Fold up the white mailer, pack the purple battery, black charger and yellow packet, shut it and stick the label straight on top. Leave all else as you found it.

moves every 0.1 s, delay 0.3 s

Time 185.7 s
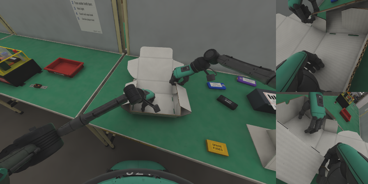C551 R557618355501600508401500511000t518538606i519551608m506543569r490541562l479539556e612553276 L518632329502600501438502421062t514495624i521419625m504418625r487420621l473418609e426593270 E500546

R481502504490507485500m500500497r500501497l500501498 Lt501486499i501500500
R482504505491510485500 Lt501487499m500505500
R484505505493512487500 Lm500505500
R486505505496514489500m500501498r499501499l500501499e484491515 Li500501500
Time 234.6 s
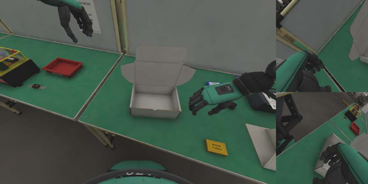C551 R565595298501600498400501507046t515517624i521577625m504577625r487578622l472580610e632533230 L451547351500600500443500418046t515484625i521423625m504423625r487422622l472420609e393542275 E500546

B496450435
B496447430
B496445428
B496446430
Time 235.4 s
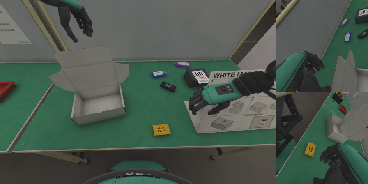C551 R564595298500600498400500507046t515517624i521577625m504577625r487578622l472580610e631533230 L451547351500600500443500418046t515484625i521423625m504423625r487422622l472420609e391542275 E500546

B499478471
B500488484
B502494492
B505491487
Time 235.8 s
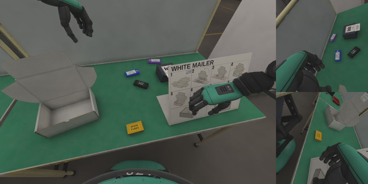C551 R564595298500600498400500507046t515517624i521577625m504577625r487578622l472580610e630533230 L451547351499600500443499418046t515484625i521423625m504423625r487422622l472420609e390542275 E500546

B510482473
B515472458
B520463447
B523455437
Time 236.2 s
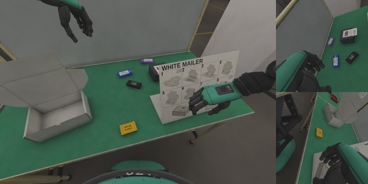C551 R565595298501600498400501507046t515517624i521577625m504577625r487578622l472580610e632533231 L451547351500600500443500418046t515484625i521423625m504423625r487422622l472420609e393542276 E500546

B525451430
B525449426
B525449426
B524450428
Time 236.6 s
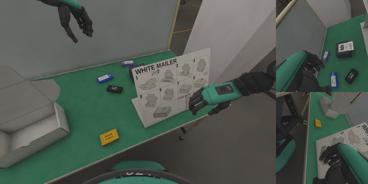C551 R564595298500600498400501507046t515517624i521577625m504577625r487578622l472580610e631533230 L451547351500600500443500418046t515484625i521423625m504423625r487422622l472420609e392542275 E500546

B523453432
B521459440
B518467451
B513476464
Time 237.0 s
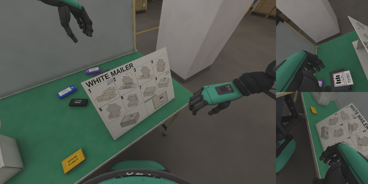C551 R564595298500600498400500507046t515517624i521577625m504577625r487578622l472580610e631533230 L451547351500600500443500418046t515484625i521423625m504423625r487422622l472420609e391542275 E500546

B508486478
hold
hold
hold
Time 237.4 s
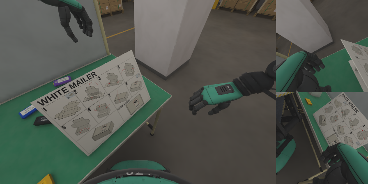C551 R564595298500600497400500507046t515517624i521577625m504577625r487578622l472580610e630533230 L451547351499600500443499418046t515484625i521423625m504423625r487422622l472420609e390542274 E500546

hold
hold
L485513506500492500500
L466527510500485500500t500502500i500498500m500498500r500498500l500498500
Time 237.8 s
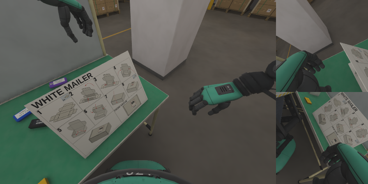C551 R564595298500600498400501507046t515517624i521577625m504577625r487578622l472580610e632533231 L451547351500600500443500418046t515484625i521423625m504423625r487422622l472420609e392542275 E500546

L456534512500482500500t500504500i500496500m500496500r500496500l500496500
L456534512500481500500t500502500i500498500m500498500r500498500l500499500
L458533512500481500500t500505500i500495500m500495500r500495500l500496500
L459533513500481501500t500502500i500498500m500498500r500498500l500498500
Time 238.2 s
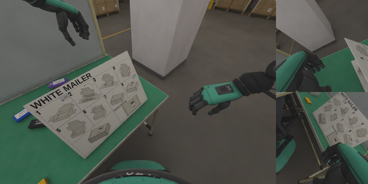C551 R564595298500600498400500507046t515517624i521577625m504577625r487578622l472580610e630533230 L444553353500600500452500412047t515484625i521422625m504422625r487422622l472420609e388544271 E500546

L459533513500481501500t500506500i500495500m500495500r500495500l500495500
L459533512501482500500t500502500i500498500m500498500r500498500l500498500
L458533512501482500500t500505500i500495500m500495500r500495500l500496500
L458533513500481501500t500502500i500498500m500498500r500498500l500498500
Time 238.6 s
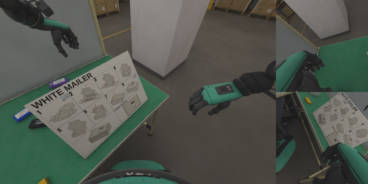C551 R564595298500600498400500507046t515517624i521577625m504577625r487578622l472580610e631533230 L426567359500600500478500402056t515488625i521418626m504418625r487417622l472415609e384547264 E500546

L459533513500481501500t500505500i500495500m500495500r500495500l501498500
L460532513501482500500t500503500i500498500m500497500r500497500l500498499e501504501
L459533512501482500500t500505500i500495500m500495500r500495500l500496498
L458532513501481501500i500497500m500497500l500497499
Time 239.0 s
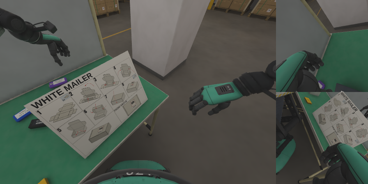C551 R564595298500600498400500507046t515517624i521577625m504577625r487578622l472580610e631533231 L409582364500600499506499400064t515492625i521414626m504414625r487413622l472411609e383549260 E500546

L459533513500481501500t500505500i500495500m500495500r500495500l500494498
L459533513500481500500m500497500r500497500
L459533513500481500500t500505500i500496500m500496500r500496500l500495498
L463531512501483501500i500497500m500497500
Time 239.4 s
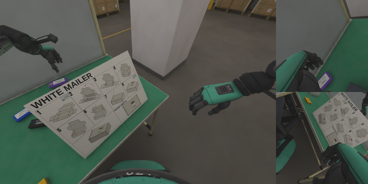C551 R564595298500600498400500507046t515517624i521577625m504577625r487578622l472580610e631533230 L391596370500600500532500405073t515497625i521409626m504409625r487408622l473410609e384552262 E500546

L477519507501489501500
hold
L500499501
hold
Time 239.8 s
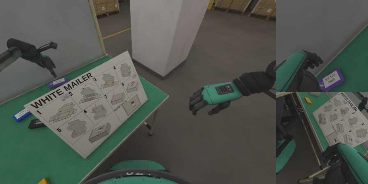C551 R564595298500600498400500507046t515517624i521577625m504577625r487578622l472580610e631533230 L374610375500600500556500417083t514502625i521404626m504405625r487404622l473404606e390556269 E500546

hold
L497519499500504500500t501498500i500502500m500502500r500502500l500501501
L494537498500507500500t501497500i500501500m500501500r500504500l500504502
L494541497499505500500t501489501i500505501m500503500l500503501
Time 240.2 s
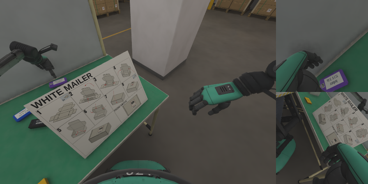C551 R564595298500600498400500507046t515517624i521577625m504577625r487578622l472580610e631533230 L372611376500600500559500419085t514503625i521404626m504404625r487404622l473403606e391557270 E500546

L497532499500502500500t500497500i500503500m500504500r500503500l500502501
L499524499500501500500t500497500i500503500m500505500r500505500l500503501
L500519499t499500499m500505500l500508502
L500510500t500498499i500503499m500505500r500505500l500508501
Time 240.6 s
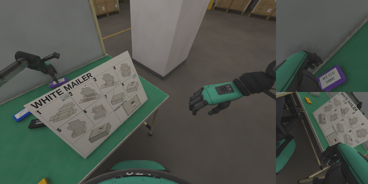C551 R564595298500600498400500507046t515517624i521577625m504577625r487578622l472580610e631533230 L370623375500600499554500416079t515499625i521405626m504405625r487407622l473406607e393561270 E500546

Lt500497500m500505500r500505500l500507501
L500500500t500496500i500504500m500505500r500505500l500505500
Lt500495500i500506500m500505500r500505500l500505500
Li500506500m500501500r501500500l500504500
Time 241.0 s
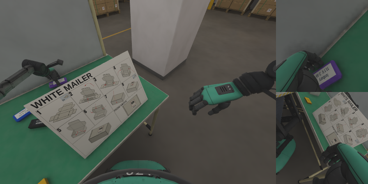C551 R564595298500600498400500507046t515517624i521577625m504577625r487578622l472580610e631533230 L370631375500600499553499415071t515496624i521409626m504411625r487412622l473414609e395564271 E500546

Lt500496500i500505500m500499500r500499500l500504500
Lt500495500i500505500l500505500
Li500501500r500499500
Lt500496500i500499500l500504500
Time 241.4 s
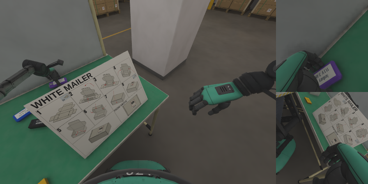C551 R564595298500600498400500507046t515517624i521577625m504577625r487578622l472580610e631533230 L370631375500600499553500415060t515491624i521416625m504416625r487416622l473420609e395564271 E500546

Lt500499500i500501500m500501500l500496500
Lt500489499i500507500m500503500r500501500l500495500
L499499499t501480497i500512499m500506499r500503500
Lt502474495i500515498m500507499
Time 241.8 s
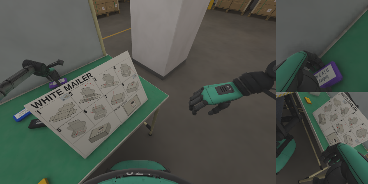C551 R564595298500600498400500507046t515517624i521577625m504577625r487578622l472580610e631533230 L370632375500600499553500415056t515487624i521417625m504414625r488415622l473425609e395564272 E500546

Lt502476495i499515498r500503500
Lt502475495i499517498m500508499r500503500l500502500
hold
L501487500t502475494r500503500e494492497
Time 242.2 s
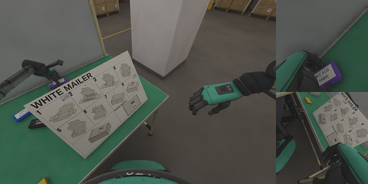C551 R564595298500600498400500507046t515517624i521577625m504577625r487578622l472580610e631533230 L369631374500600499553500415051t515483624i521418625m504417625r488416622l473420609e395564271 E500546

L501465500e488485493
L504448499501502500500e484481490
L512443497500505500500
L520447495500509500500
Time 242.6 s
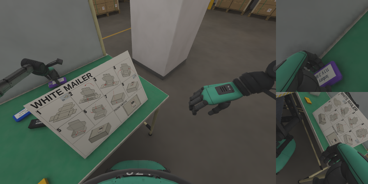C551 R564595298500600498400500507046t515517624i521577625m504577625r487578622l472580610e631533230 L370628374500600499553500415051t515484624i521418625m504418625r487417622l473422609e394563271 E500546

L528452493500512500500
L533456492500515500500
L537458491499517499500
L539460491499517499500
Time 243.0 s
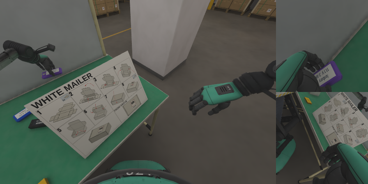C551 R564595298500600498400500507046t515517624i521577625m504577625r487578622l472580610e631533230 L375606373499600500545500411051t516483624i521418625m504418625r487417622l473422609e388555266 E500546

L540460491500518499500
L540460491500518500500
L539460491499518500500
L531468493499514499500
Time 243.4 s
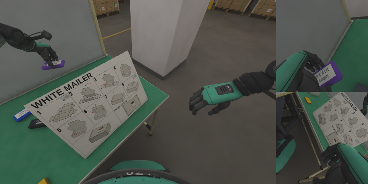C551 R564595298500600498400500507046t515517624i521577625m504577625r487578622l472580610e631533230 L391589369500600500523500403051t516483624i521418625m504418625r487417622l473422609e384551262 E500546

L516483496500507499500
Lt500475495r501503499
hold
hold
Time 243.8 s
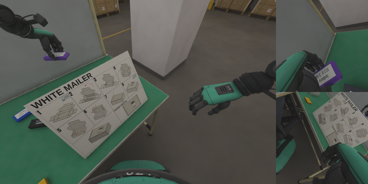C551 R564595298500600498400500507046t515517624i521577625m504577625r487578622l472580610e631533230 L405575366500600500502500400051t516483624i521418625m504418625r487417622l473422609e383548262 E500546

B498502503
L501499500 B495507511
B490514523
B484521535
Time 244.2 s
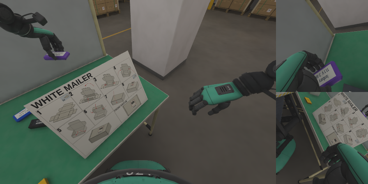C551 R564595298500600498400500507046t515517624i521577625m504577625r487578622l472580610e631533230 L405575366500600500501500400051t515484624i521419625m504418625r488417621l473422609e383548262 E500546

B479527545
B475532553
B473535560
B471537564
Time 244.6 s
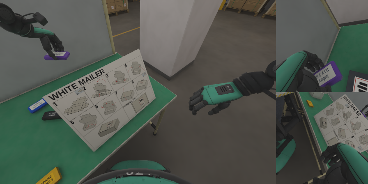C551 R564595298500600497400500507046t515517624i521577625m504577625r487578622l472580610e632533228 L405575366500600499501499400051t515484625i521419625m504418625r488417621l473422609e385548264 E500546

B470538565
B470537564
B472535560
B475531554
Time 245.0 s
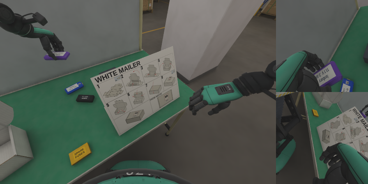C551 R564595298500600497400500507046t515517624i521577625m504577625r487578622l472580610e634533228 L405575366500600500501500400051t515484625i521419625m504418625r488417621l473422609e387548266 E500546

B479527546
B484521536
B489515525
B495507513
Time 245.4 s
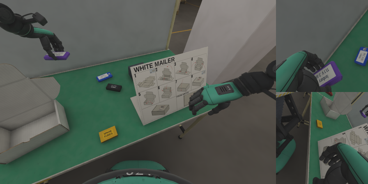C551 R565595298501600498400501507046t515517624i521577625m504577625r487578622l472580610e634533230 L405575366501600500501500400051t515484625i521419625m504418625r488417621l472422609e386548265 E500546

B498505508
B499510514
B497520527
B496530540
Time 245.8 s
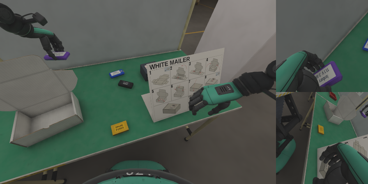C551 R565595298501600498400501507046t515517624i521577625m504577625r487578622l472580610e632533231 L405575366501600500501500400051t515484625i521419625m504418625r488417621l472422609e384548263 E500546

B494539551
B492545560
Lt502474494m501506499r499503500 B490548565
B490549568
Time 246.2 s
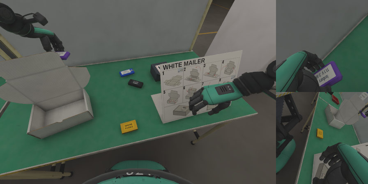C551 R564595298500600498400500507046t515517624i521577625m504577625r487578622l472580610e632533228 L405574366500600500501500400051t515484625i521419625m504418625r488417621l473422609e385548264 E500546

B491549568
B491547565
B492543559
B493537551
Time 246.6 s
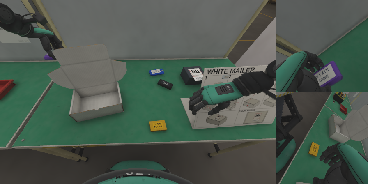C551 R564595298500600498400500507046t515517624i521577625m504577625r487578622l472580610e634533227 L405575366500600500501500400051t515484624i521419625m504418625r487417621l472422609e387548265 E500546

B495530540
B497521528
B499510515
hold
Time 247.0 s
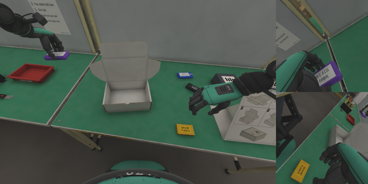C551 R565595298501600497400501507046t515517624i521577625m504577625r487578622l472580610e634533229 L405575366501600500501500400051t515484624i521419625m504418625r487417621l472422609e387548264 E500546

hold
hold
hold
hold
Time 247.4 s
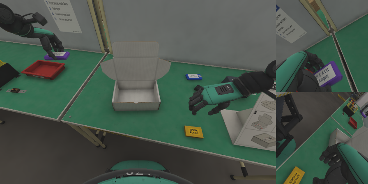C551 R564595298501600498400501507046t515517624i521577625m504577625r487578622l472580610e631533230 L405575366500600500501500400051t515484624i521419625m504418625r487417621l472422609e384548262 E500546

hold
hold
hold
L521504489
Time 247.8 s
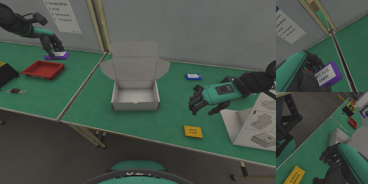C551 R564595298500600498400501507046t515517624i521577625m504577625r487578622l472580610e632533230 L405575366500600500501500400051t515484624i521419625m504418625r487418621l472422609e384548262 E500546

L539510478
L547513473
L548512473
L549513474
